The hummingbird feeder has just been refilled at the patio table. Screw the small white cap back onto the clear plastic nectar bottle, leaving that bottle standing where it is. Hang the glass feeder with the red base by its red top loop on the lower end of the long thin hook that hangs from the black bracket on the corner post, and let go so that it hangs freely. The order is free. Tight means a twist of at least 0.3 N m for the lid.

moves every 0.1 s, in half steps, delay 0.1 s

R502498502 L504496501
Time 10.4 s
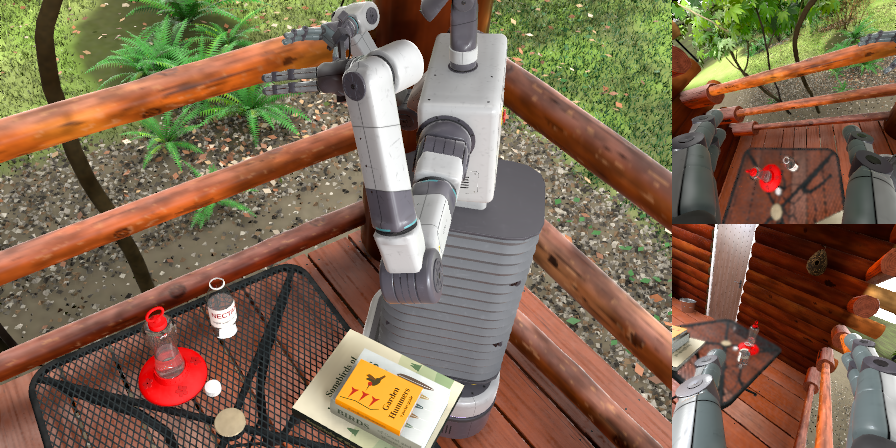C544 R480721629438507422426459554126t500425646i512574647m488574647e557801685 L481670513433550555574539554126t500575645i512426647m488426647e532726446

E490497
L503498504 E466490
L503498503 E432479
E398468
E374461
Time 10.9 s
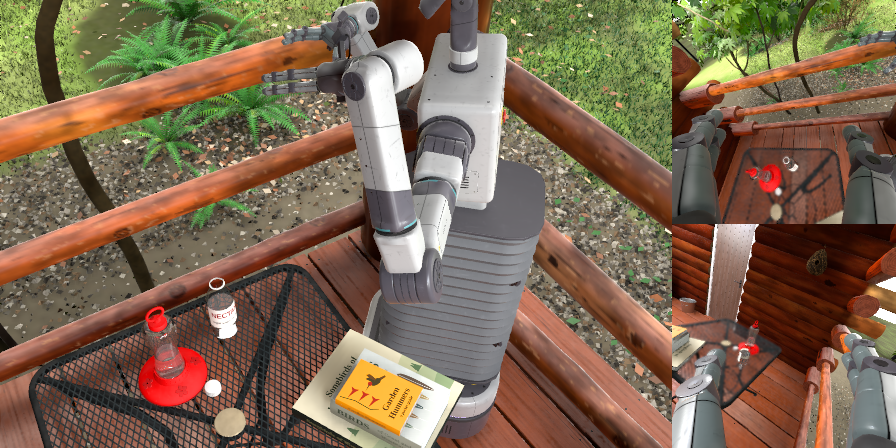C544 R480721629438507422426459554126t500425646i512574647m488574647e557801685 L481670514433550555574539554126t500575645i512426647m488426647e532726446

E366459
E374461
E398469
E434480
hold
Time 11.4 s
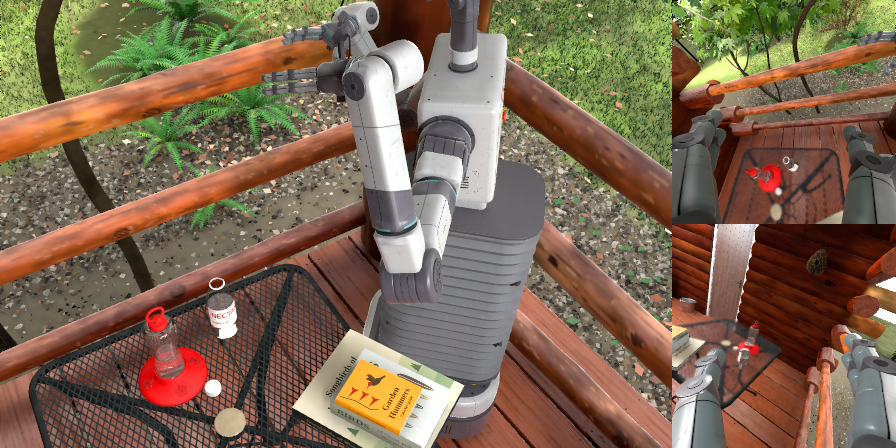C544 R480721629438507422426459554126t500425646i512574647m488574647e557801685 L481670514433550555574539554126t500575645i512426647m488426647e532726446

hold
hold
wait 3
E501500
E511501
E533503
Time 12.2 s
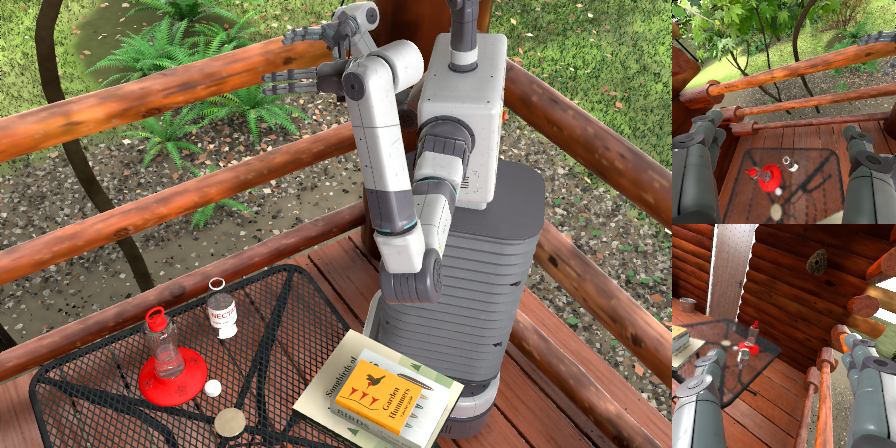C544 R480721629438507422426459554126t500425646i512574647m488574647e557801685 L481670514433550555574539554126t500575645i512426647m488426647e532726446

E563505
E595508
E624510
E647513
E663514
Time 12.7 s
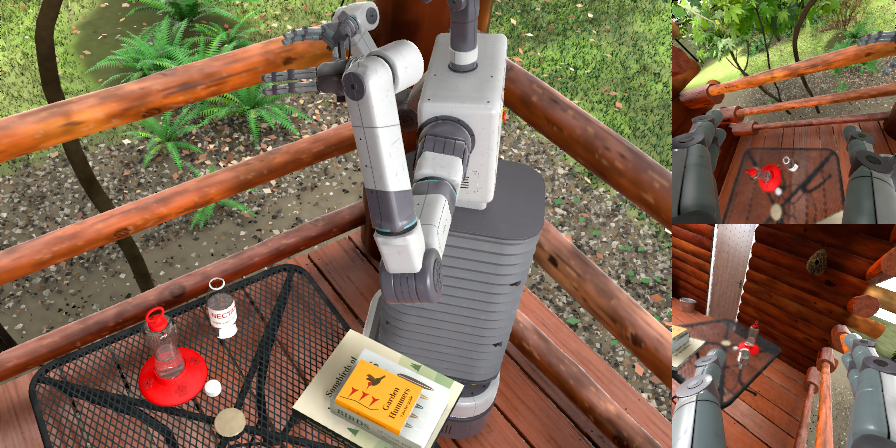C544 R480721629438507422426459554126t500425646i512574647m488574647e557801685 L481670514433550555574539554126t500575645i512426647m488426647e532726446

E670515
E668515
E659514
E642512
E618510
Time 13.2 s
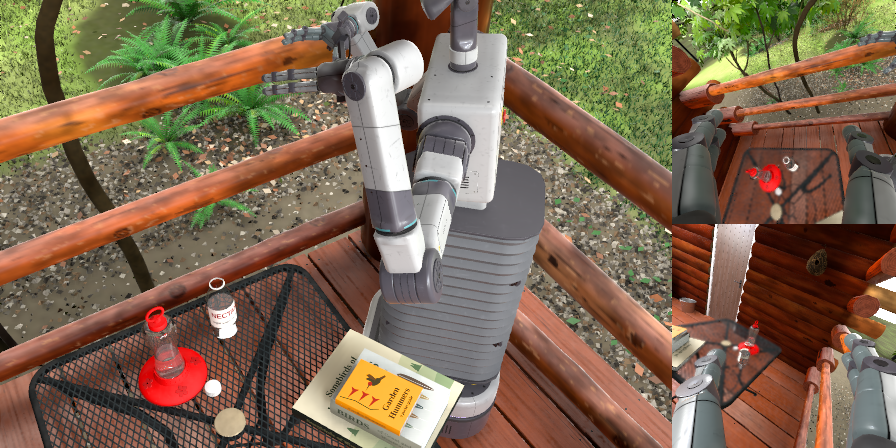C544 R480721629438507422426459554126t500425646i512574647m488574647e557801685 L481670513433550555574539554126t500575645i512426647m488426647e532726446

E588508
E554505
hold
hold
hold
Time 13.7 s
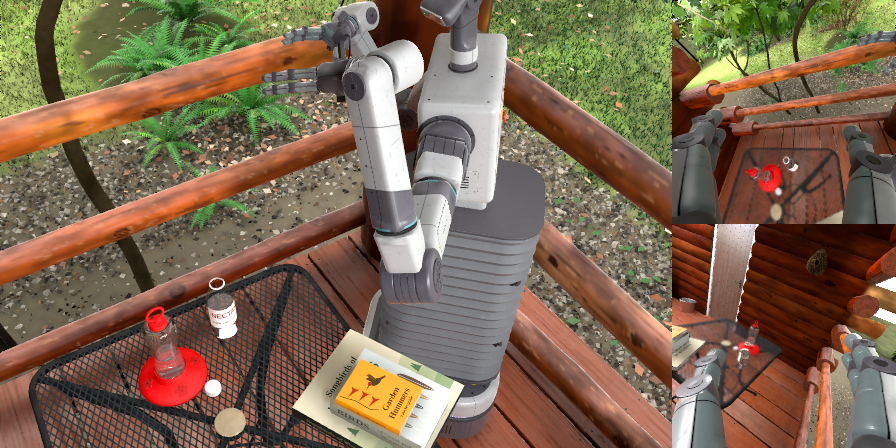C544 R480721629438507422426459554126t500425646i512574647m488574647e557801685 L481670514433550555574539554126t500575645i512426647m488426647e532726446

hold
hold
hold
R498504489498498499500t500502500i500498500m500498500 L497506498503494492500t500498500i500502500m500502500
R489510473498494496500t500508500i500493500m500493500 L487516494509486482500t500492500i500508500m500508500
R478520454496490492500t500512500i500488500m500488500 L474528488516478470500t500488500i500512500m500512500
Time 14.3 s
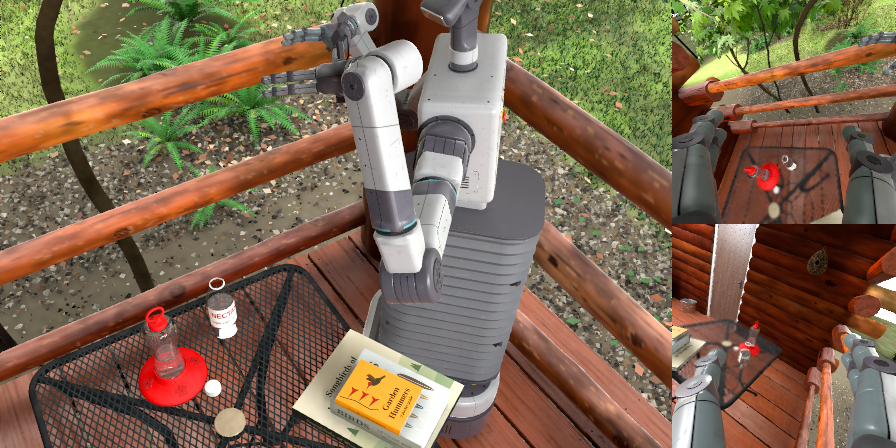C544 R479722628439507421426460554126t500426646i512572647m488572647e557801685 L480671513433551554574536557126t500574646i512427647m488427647e532726446

R471528440494486491500t500511500i500489500m500489500e482506466 L465538484519470460500t500489500i500511500m500511500
R464536428493484488500t500506500i500498500m500498500e482508455 L458548479524464453500t500491500i500511500m500511500
R461538418493484488500t500504502i500497501m500497501e480506451 L458552479526458450500t500493500i500511500m500511500
R460540413493486488500t500495500i500499500m500499500e480504451 L460552478526456450500t500495500i500511500m500511500
R459544410493488488500t500500499i500497499m500497499e480504448 L457554478523454451500t500495500i500511500m500511500
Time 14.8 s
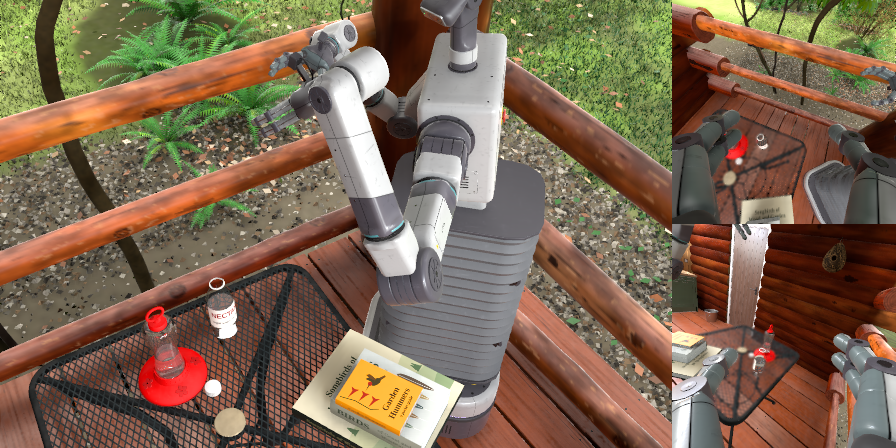C544 R470731610451508413416470545106t500439647i512562647m488562647e552802676 L470683508441566547559495581095t500558646i512446647m488446647e531727446

R459542410493490488500t500502498i500498499m500498499e480502448 L458554477522452452500t500494500i500511500m500511500
R460542408494490487500t500504499i500501499m500501499e480500448 L458554477522448452500t500492500i500511500m500511500
R461542411494492487500t500512501i500491501m500491501e481498449 L461554476521448454500t500491500i500505500m500505500
R462542412495494489500t500501500i500499500m500499500e482496447 L461554476519448457500t500491500i500505500m500505500
R463544408497496491500t500504501i500495501m500495501e483496446 L461558476519446457500t500491500i500504500m500504500
